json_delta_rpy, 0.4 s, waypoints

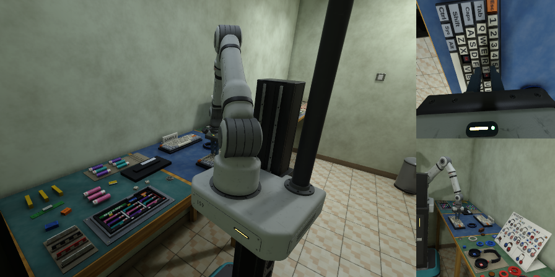R -233 -365 47, 0 0 -100, 13 -99 0, 18. Base. Camera 529 336 523, -66 -66 -36, -71 70 3

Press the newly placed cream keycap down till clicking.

{"arm": {"position": {"x": -0.2, "y": -0.1, "z": -0.7}, "grip": 0.05}, "base": {"forward": 0.1, "left": 0.0, "turn_left": 0.0}}
